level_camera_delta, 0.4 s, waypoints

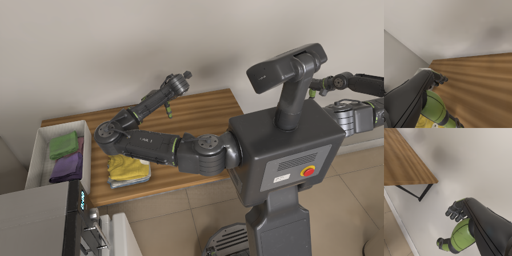R 495 862 1054, -15 97 17, -64 -23 73, 53, tips 15 13 125, 21 81 125, 4 80 125, -12 81 122, -28 83 110. L -168 769 882, -9 99 6, 86 10 -50, 96, tips 15 13 123, 21 -104 125, 4 -106 125, -13 -107 122, -28 -101 104. Base. Camera 1863, -2 71 71, 100 3 0

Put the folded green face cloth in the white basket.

done
